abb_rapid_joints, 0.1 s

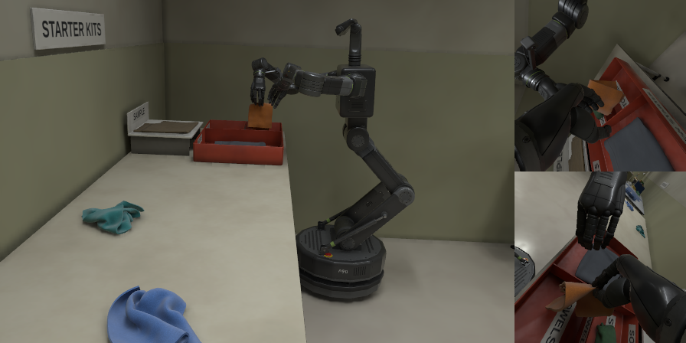R joints 78 22 -57 84 94 -85 -35, 487 -11 222, 0 0 -100, -5 100 0, 0, tips 14 36 124, 23 50 126, 8 52 127, -13 48 122, -28 49 109. L joints 100 52 -86 129 81 -54 -10, 405 85 232, 41 4 -91, -11 99 0, 40, tips 15 -19 124, 21 -74 125, 4 -74 125, -13 -75 122, -27 -77 109. Torso joints 283. Base. Camera 319 2493 602, 7 -95 -29, -100 -8 4
T_ROB_R: MoveAbsJ [78.3,21.7,-56.7,83.8,94.3,-85.0,-34.7], vmax, fine, tool0;
T_ROB_R: g_MoveTo 0.0;
T_ROB_R: Set_thumb [14.1,36.3,123.7];
T_ROB_R: Set_index [23.0,49.9,125.6];
T_ROB_R: Set_middle [8.4,51.9,126.7];
T_ROB_R: Set_ring [-12.7,47.6,122.0];
T_ROB_R: Set_little [-28.0,49.0,109.4];
T_ROB_L: MoveAbsJ [99.8,52.4,-86.3,128.6,81.0,-54.4,-10.2], vmax, fine, tool0;
T_ROB_L: g_MoveTo 40.0;
T_ROB_L: Set_thumb [15.1,-19.2,124.4];
T_ROB_L: Set_index [20.9,-74.0,125.3];
T_ROB_L: Set_middle [4.0,-74.5,125.3];
T_ROB_L: Set_ring [-12.6,-74.6,121.9];
T_ROB_L: Set_little [-27.3,-77.0,109.3];
Set_torso [282.6];
Set_base [0.0,0.0,0.0];

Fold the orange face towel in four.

T_ROB_R: Set_thumb [18.8,68.7,108.0];
T_ROB_R: Set_index [18.6,29.3,115.3];
T_ROB_R: Set_middle [5.3,38.9,119.9];
T_ROB_R: Set_ring [-12.6,48.2,121.8];
T_ROB_R: Set_little [-27.9,49.2,109.3];
T_ROB_L: MoveAbsJ [99.6,51.9,-86.1,128.7,82.2,-53.9,-12.9], vmax, fine, tool0;
T_ROB_L: g_MoveTo 40.1;
T_ROB_L: Set_thumb [15.0,-19.3,124.4];
T_ROB_L: Set_index [20.9,-73.9,125.3];
T_ROB_L: Set_middle [4.2,-75.4,125.7];
T_ROB_L: Set_ring [-12.6,-74.4,121.1];
T_ROB_L: Set_little [-27.7,-77.4,108.9];
